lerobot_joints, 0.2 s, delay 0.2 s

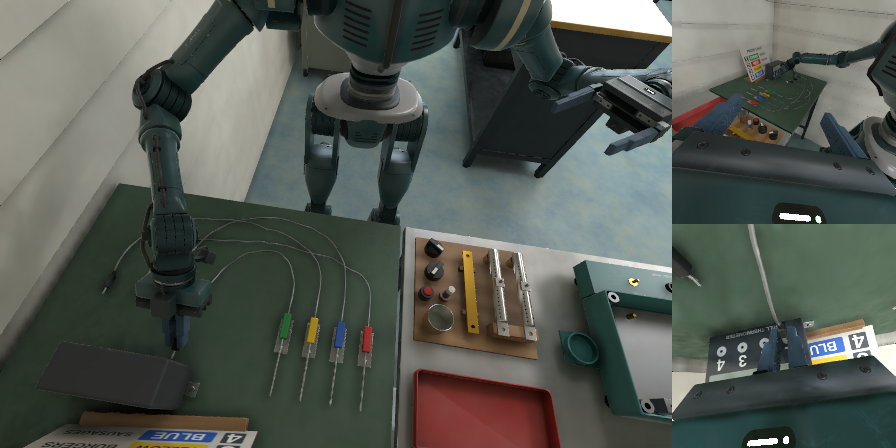R joints 46 44 -52 76 38 -53 36, 639 -351 48, 63 -7 -78, 10 99 -1, 11. L joints -23 44 54 120 132 -86 120, 304 332 319, 40 -90 -18, -92 -38 -12, 110. Torso joints 478. Base. Camera 747 -89 675, -52 2 -86, -5 100 6
{"right_j1.pos": 45.6, "right_j2.pos": 44.2, "right_j3.pos": -51.7, "right_j4.pos": 76.0, "right_j5.pos": 37.6, "right_j6.pos": -53.0, "right_j7.pos": 36.2, "right_grip.pos": 10, "left_j1.pos": -22.9, "left_j2.pos": 43.6, "left_j3.pos": 53.5, "left_j4.pos": 120.1, "left_j5.pos": 131.9, "left_j6.pos": -85.9, "left_j7.pos": 120.2, "left_grip.pos": 100, "t1.pos": 477.9, "forward.pos": 0.0, "left.pos": 0.0, "turn_left.pos": 0.0}

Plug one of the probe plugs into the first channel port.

{"right_j1.pos": 47.0, "right_j2.pos": 42.6, "right_j3.pos": -51.8, "right_j4.pos": 72.6, "right_j5.pos": 38.3, "right_j6.pos": -52.2, "right_j7.pos": 34.3, "right_grip.pos": 0, "left_j1.pos": -22.8, "left_j2.pos": 43.7, "left_j3.pos": 53.5, "left_j4.pos": 120.1, "left_j5.pos": 131.9, "left_j6.pos": -85.8, "left_j7.pos": 120.2, "left_grip.pos": 100, "t1.pos": 477.8, "forward.pos": -0.1, "left.pos": 0.0, "turn_left.pos": 0.0}
